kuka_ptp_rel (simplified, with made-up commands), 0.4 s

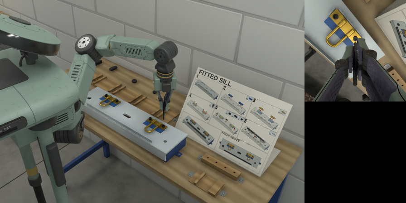R joints -44 115 68 112 60 100 -132, 602 -126 178, 2 3 -100, 84 -55 0, 5. Torso joints 618. Base. Camera -156 -898 976, 54 60 -59, 75 -67 1

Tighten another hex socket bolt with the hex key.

PTP_REL {A1 -0.35, A2 -1.32, A3 2.05, A4 2.33, A5 1.81, A6 -2.14, A7 -0.60}
GRIP(0.0)
